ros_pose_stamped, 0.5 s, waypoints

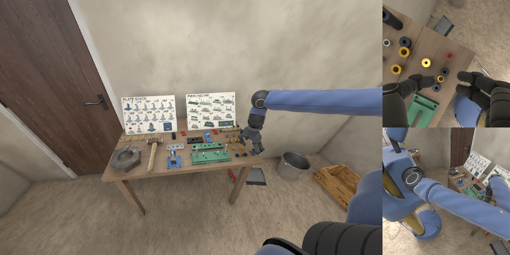R 601 -522 877, 5 -14 -99, -96 -28 -1, 42, tips 0 -34 158, 15 31 160, -15 31 160. Base. Head -14 38. Camera 139 -29 1501, 76 -19 -62, -24 -97 0
pose: {position: {x: 0.6005, y: -0.5224, z: 0.8772}, orientation: {x: 0.799, y: -0.597, z: 0.063, w: 0.043}}
gripper: {position: 0.0423}
thumb: {thumb_x: 0.0000, thumb_y: -0.0339, thumb_z: 0.1584}
index: {index_x: 0.0152, index_y: 0.0309, index_z: 0.1601}
middle: {middle_x: -0.0152, middle_y: 0.0310, middle_z: 0.1603}
base: {forward: 0.0000, left: 0.0000, turn_left: 0.000}
head: {pan: -0.243, tilt: 0.663}

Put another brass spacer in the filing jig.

pose: {position: {x: 0.6057, y: -0.4956, z: 0.8625}, orientation: {x: 0.640, y: -0.768, z: -0.003, w: 0.009}}
gripper: {position: 0.0406}
thumb: {thumb_x: 0.0000, thumb_y: -0.0323, thumb_z: 0.1583}
index: {index_x: 0.0152, index_y: 0.0309, index_z: 0.1597}
middle: {middle_x: -0.0152, middle_y: 0.0305, middle_z: 0.1601}
